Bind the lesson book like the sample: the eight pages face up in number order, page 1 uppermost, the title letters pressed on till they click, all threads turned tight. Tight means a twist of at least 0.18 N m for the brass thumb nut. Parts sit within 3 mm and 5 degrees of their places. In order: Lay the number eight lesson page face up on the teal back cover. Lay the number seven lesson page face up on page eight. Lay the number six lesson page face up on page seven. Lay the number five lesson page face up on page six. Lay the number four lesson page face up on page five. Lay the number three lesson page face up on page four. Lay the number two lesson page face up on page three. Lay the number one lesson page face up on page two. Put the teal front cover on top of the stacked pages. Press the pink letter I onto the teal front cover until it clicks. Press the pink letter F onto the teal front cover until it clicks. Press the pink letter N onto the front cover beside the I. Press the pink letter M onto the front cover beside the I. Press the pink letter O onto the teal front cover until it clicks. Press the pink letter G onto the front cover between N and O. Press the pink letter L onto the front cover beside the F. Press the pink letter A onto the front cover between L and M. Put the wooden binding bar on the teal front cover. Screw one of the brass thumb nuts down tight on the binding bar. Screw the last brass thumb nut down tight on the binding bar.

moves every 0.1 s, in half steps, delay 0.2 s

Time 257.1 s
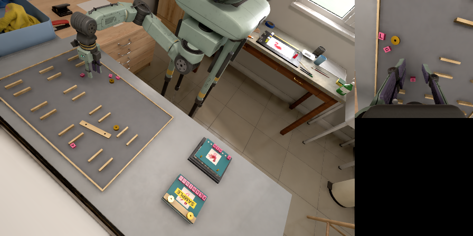C553 R434671423501600500462501408040e484625497

R440530525
R474542508501498503500
R494530498
R501514498
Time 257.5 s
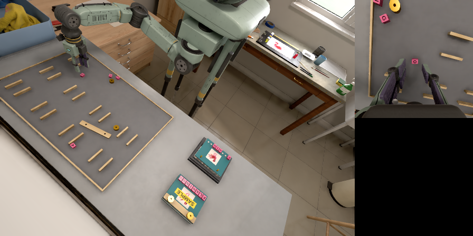C553 R421677430501600500464501407040e482629495

R501502498
hold
hold
R501516496500504500493
R500532494500506500490
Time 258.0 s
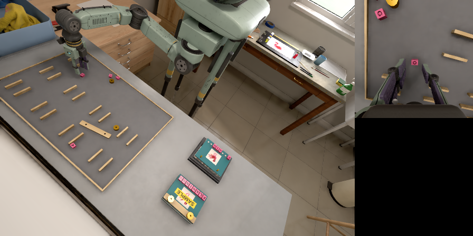C553 R421678430501600500464501407040e482630495

R499540496
R501534498e501510504
R500520500
R500506500
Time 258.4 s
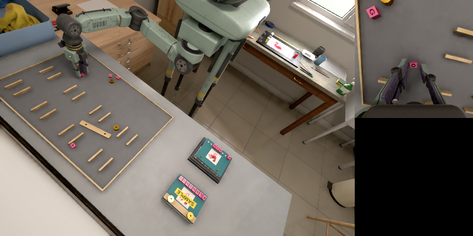C553 R421684429501600500461501408030e481633495

hold
R500500500499500502471
hold
hold
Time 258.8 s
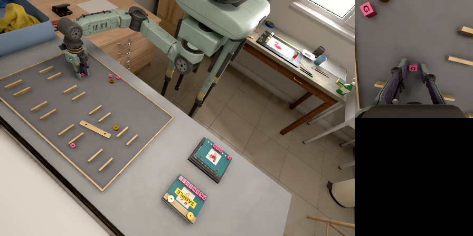C553 R421686429500600500461500408029e481633496

hold
hold
hold
hold
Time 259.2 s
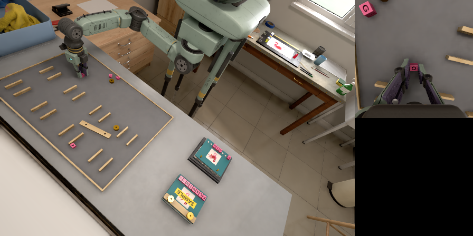C553 R421686429500600500461500408019e481633496

hold
hold
hold
R502472501
R505444498
